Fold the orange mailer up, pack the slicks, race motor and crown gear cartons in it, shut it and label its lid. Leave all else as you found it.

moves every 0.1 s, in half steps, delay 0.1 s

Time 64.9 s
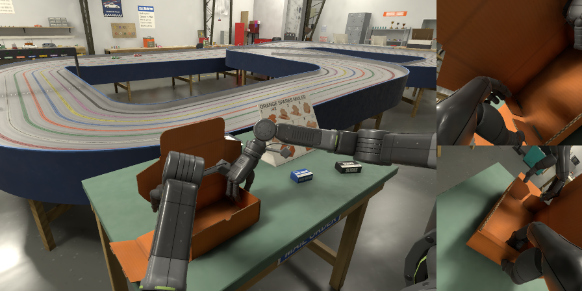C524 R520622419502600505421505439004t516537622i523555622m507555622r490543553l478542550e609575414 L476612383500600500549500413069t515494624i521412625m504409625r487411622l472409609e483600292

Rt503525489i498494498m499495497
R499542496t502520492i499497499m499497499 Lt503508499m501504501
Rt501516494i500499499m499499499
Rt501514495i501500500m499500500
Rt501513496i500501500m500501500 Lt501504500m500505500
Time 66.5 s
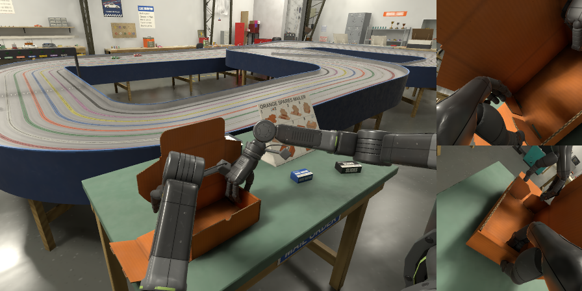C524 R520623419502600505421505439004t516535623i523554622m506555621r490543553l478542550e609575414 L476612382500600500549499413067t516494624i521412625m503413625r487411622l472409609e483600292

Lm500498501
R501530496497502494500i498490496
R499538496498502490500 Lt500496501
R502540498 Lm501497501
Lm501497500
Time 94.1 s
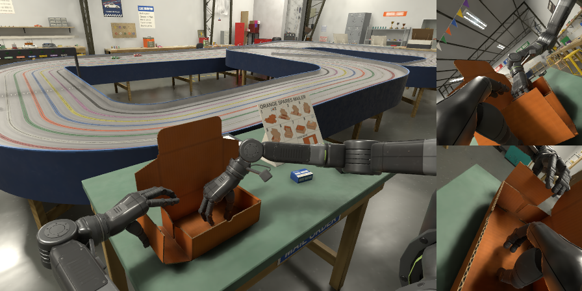C524 R503629403496600499412496452037t515520625i524572626m506572625r490540566l478539560e601581409 L471608381554568549449573454096t515516621i521397625m504393625r487393622l472395602e483599296

L550496539500502500500t502488504
L543502532498506502500t501492502
L526506519
L510502508t500497500
Lt500497501
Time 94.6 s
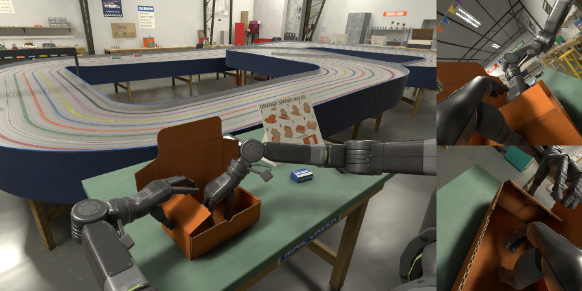C524 R503629403496600499412496453035t515522624i524572626m506572625r490540566l478539560e601581409 L479607388554570547447572455096t516509624i521396625m504393625r487393622l472395602e486600299

Lt500498501
hold
Lt500502499
hold
Li501498499r500513502l500504502
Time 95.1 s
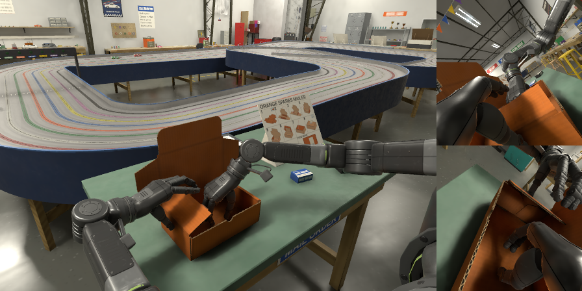C524 R503629403496600499412496453036t515521624i524572626m506572625r490540566l478539560e601581409 L480607388554570547447572455096t515512623i521396625m504393625r487393622l472395602e486600299

Li502498499m501500500r501546492l501524507
Rt500503501 Li503498499m502500500r502561468l506556494
Lr502548449l507560466
Lr501520456l505538454
Lr501505478
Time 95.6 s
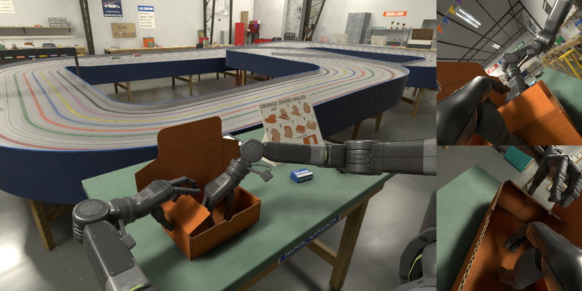C524 R503629403496600499412496453035t515522625i524572626m506572625r490540566l478539560e601581409 L480607388555569547447572455096t515513622i523399626m506394625r489459582l478459585e486600299

Lr501501494
Lt500498501r501500498
Lr500499497l501500498
Lt500492502i500499499m500502500r500500497l500499497
L495504497500502500500t500494502i500505500m500508500
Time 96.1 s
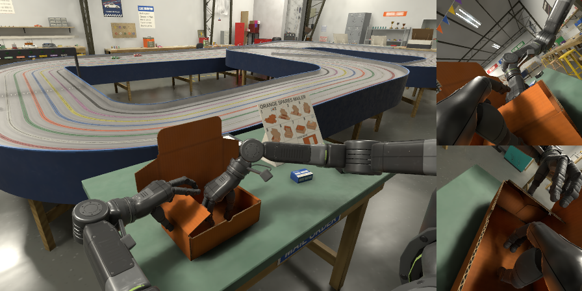C524 R503629403496600499412496453036t515522625i524572626m506572625r490540566l478539560e601581409 L480607388555569547447572455096t515513623i523399626m506394625r490459568l479462562e486600299

L491508494500504500500t500499500i500508499m500512500
L491508494m500512500
L495506497i501503498m500511500
L498506498498500500500m500505500
L498506498496500503500t500493502i500501500m500501500
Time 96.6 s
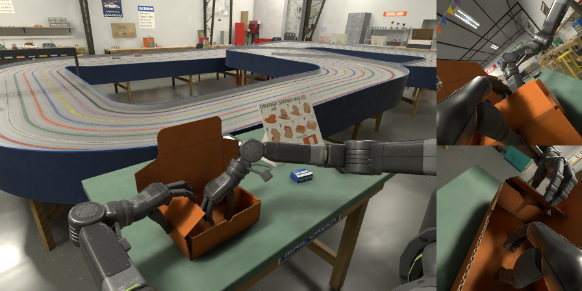C524 R503629403496600499412496453036t516521625i524572626m506572625r490540566l478539560e601581409 L478609386555570545446572455089t515513623i524408625m506410625r490460566l479461560e486599299

L498506500495500505500t500488503i500504500m500501500r500500498l500500499
Rt500503499 L498506500494500509500l500500498
L500508502489500514500t501489502i500505500m500504500r500500498
L503508504487500517500t501489502i499505500m500504500r500499498l501500498
L507506507483500520500t500489502i499506501m500505500
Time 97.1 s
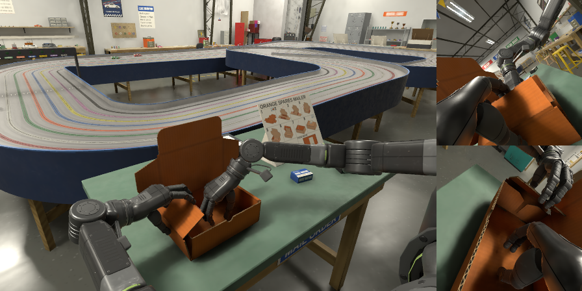C524 R503629403496600499412496453036t516521624i524572626m506572625r490540566l478539560e601581409 L478611386549577540441564451080t515506624i524411625m506411625r490460564l478461558e484598299

L507506507484500521500t500488502i499507501m500505500r500499498l500500498
Rt500503501 L507506507483500520500t500487501i500507500m500505499
L505504507487500517500t500486501
Rt499503501 L503502506492500510500t500484501i500506499m500504499r500500499
Lt501482501i499507500m500505500l501499499
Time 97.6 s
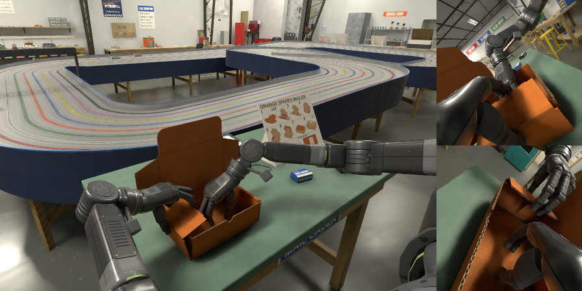C524 R503629403496600498412496453036t516521624i524572626m506572625r490540566l478539560e601581409 L479613387536589529431546443073t515503625i524415625m506416625r490459562l478461556e483596299

Lt500481501i499508500m500506500r500500499
Lt500480501i499508500m500506500r500500499
Lt500478501i500508500m500506499r499500498l500500499
L502496502t500477501i500508500r499499498
Lt500476500i499509499l500500498
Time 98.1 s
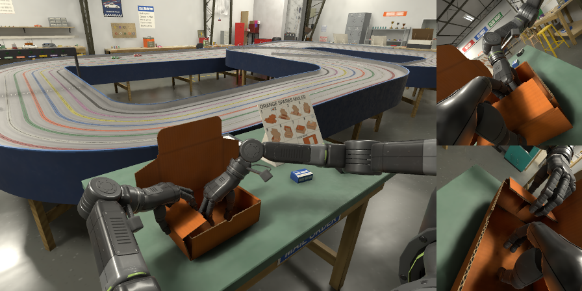C524 R503629403496600499412496453036t515521625i524572626m506572625r490540566l478539560e601581409 L479614387535590528431545443070t514503625i524417626m506418625r490459560l479460555e483596299

Lt501475500m500506499r500499498l500499498
Lt501474500r500499498
Lt501477501i500507500m500504500r500499498l500499498
Lt501481501i500505500m500502500r500499498
L503496504502500500500t501479501i500506500
Rt500504500 L500502502494502509500t501468499i499512499m500508498
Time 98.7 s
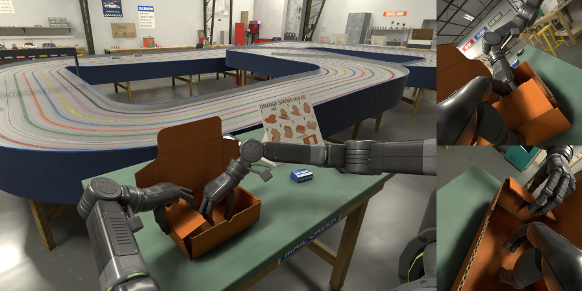C524 R503629403496600499412496453036t515521625i524572626m506572625r490540566l478539560e601581409 L479614387535590528431544443070t514502624i524417625m506419625r490457557l478458552e483596299

L500508502485502519500t501467499m500509498
L503512504481500526500t502465497i499515498m500512497r500500501l501500501
L505514505481500526500t501465497i499515498
L505514503479500527500t501466497i499515498m500510498
L505514503478500525500t501467496i499515498
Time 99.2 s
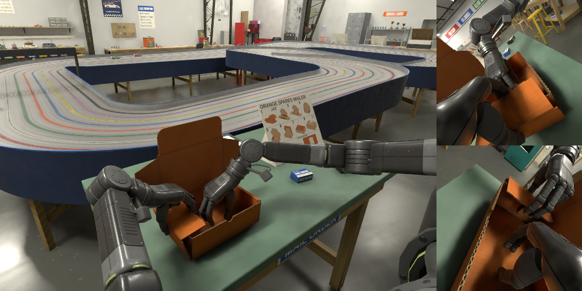C524 R503629403496600499412496453036t515521624i524572626m506572625r490540566l478539560e601581409 L478617386517598514425522438057t515495625i524421625m506425624r490457557l479458552e481593301

L503514504482502522500t502468496i499516498r500500499l500500499
L502512502485502519500t502469495i498517497m499508498
L500510500489502514500t502470496i498518498m499509498
L498510500492500510500t502470496i498520497
L495508497
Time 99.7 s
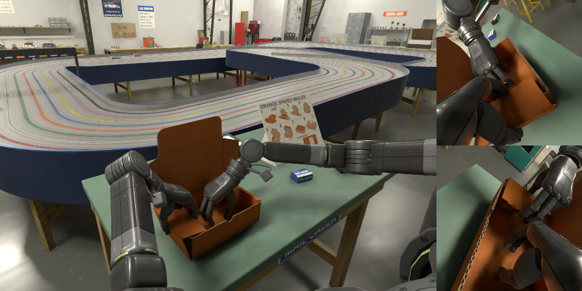C524 R503629403496600499412496453035t515522624i524572626m506572625r490540566l478539560e601581409 L477619386500600500423500437050t515488624i523420625m506426624r490457557l478458551e480590304

L495508495
L493510495
L491510494
Rt500502500
hold
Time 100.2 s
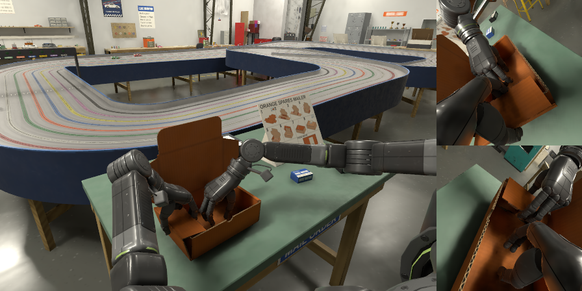C524 R503629403496600498412496453034t515523624i524572626m506572625r490540566l478539560e601581409 L477620385499600500423499436049t515487624i524419625m506426624r490457557l478458551e480590303

Rt500501500
hold
Lt501473496i498522497m500509498r500500499
Rt500501501 L493506495503500495500t500486499i499511499m500505499
Rt500500501 L493500497509500486500t500501500i500501500m500501500r500500501
L495492497516500479500i500499500m500499500r500500501
L498486500519502474500t500501500i500499500m500499500
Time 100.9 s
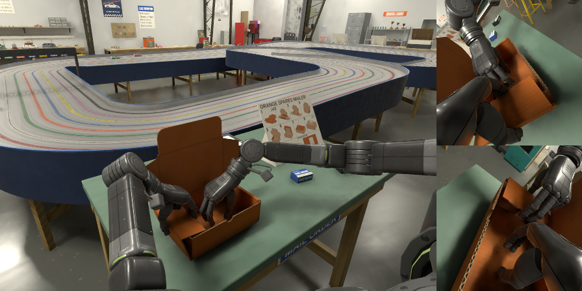C524 R503629403496600498412495453036t515521624i524572626m506572625r490540566l478539560e601581409 L477619385507600506423509436055t515490624i524417625m506425624r490457557l478458551e480592301

L502482502521502473500t501500500i500499500m500498500
L505482503519500474500t501500500i500499500m500498500
L505480503520500476500t500503500i500494500m500489500r500501502l500502502
L505480505520500476500i500494501m500487501r500502504l501503503
L505484505516500479500i500495501r500503504l500502505
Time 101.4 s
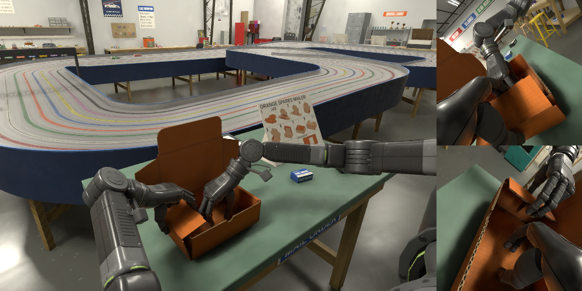C524 R503629403496600499412496453036t516521625i524572626m506572625r490540566l478539560e601581409 L478614386528593523428537441071t515498624i524410625m506414625r490459559l478460553e482595300

Rt499502500 L505492505511500484500m500497501r500503504
L505498505506500491500t500495500i500501500r500500506l500500505
Lt501487501i500507501m500506500r500499503l501500503
L502500502t501476500i499513501m500510499r500498499l501499499
Rt500503500 Lt502466498i499517500m500514498r500500497
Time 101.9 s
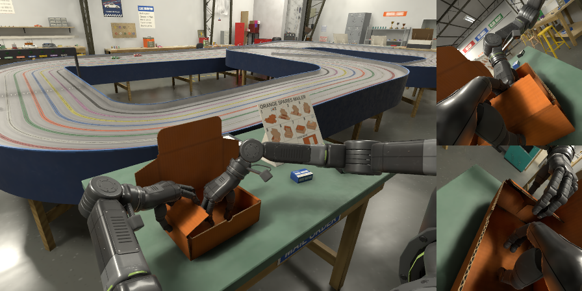C524 R503629403496600499412496453036t515521624i524572626m506572625r490540566l478539560e601581409 L479613387535589528431545443071t515499624i524409626m506417625r490459564l479460557e483596300

Lt502469498i499515500m500509498r500500497
Lt501474499i499510500m500503500r500500497l500500498
Lt501480500i499505501m500498501l500500498
L505502503500500500500t501478500r500500497l500499498
Rt500503501 L502508502494500509500t502466497i499512500m500506499r500499497l500499498e491494496
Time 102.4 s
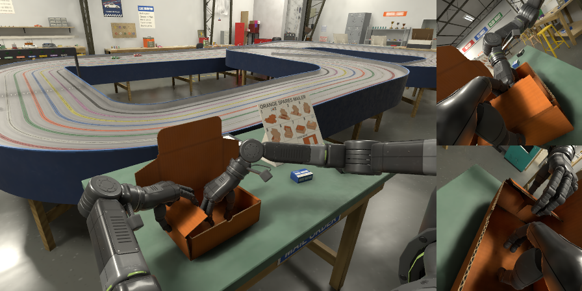C524 R503629403496600499412496453036t515521624i524572626m506572625r490540566l478539560e601581409 L479613387534590528431544443070t514499624i523410626m506417625r490460559l479460554e483596300

L500514500485500519500t503456493i499520499m500513497l500499498
L500518500481500526500t503456493l500499498
Rt500503500 L505520505479502527500t504456491i499520498m500512497r499499498l500499498
L507520507478502525500t504457491m500509498
Rt500504500 L507520507480502524500
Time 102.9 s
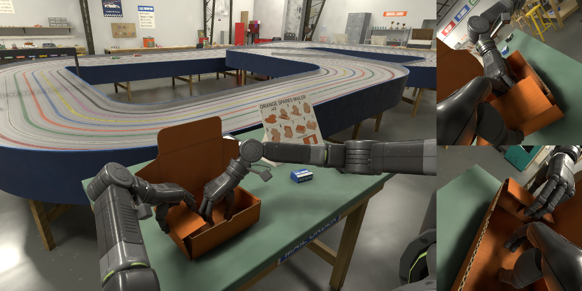C524 R503629403496600499412496453037t515520625i524572626m506572625r490540566l478539560e601581409 L477617386514598512424518438055t515492624i523418625m506425623r490458556l478458551e480592301

L507520505484500521500r500499499
Rt500504500 L505518503485500517500
L505514503488500512500t503464492i499515499m500507499
L502512502493502507500
L500510500496502503500
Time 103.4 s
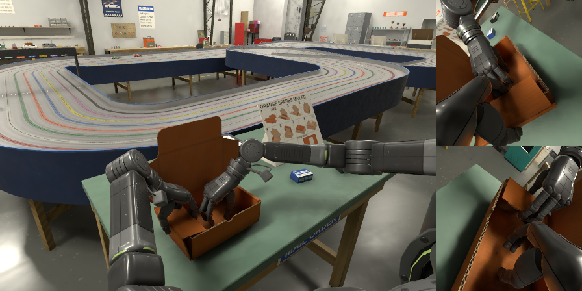C524 R503629403496600499412496453036t515521625i524572626m506572625r490540566l478539560e601581409 L477619385499600499423498437050t515486623i524418625m506425624r490457556l478458551e479589303

L498510498
L495510497
L495512495
Lt503469493i499518498m500509498
L495510497
L495510497
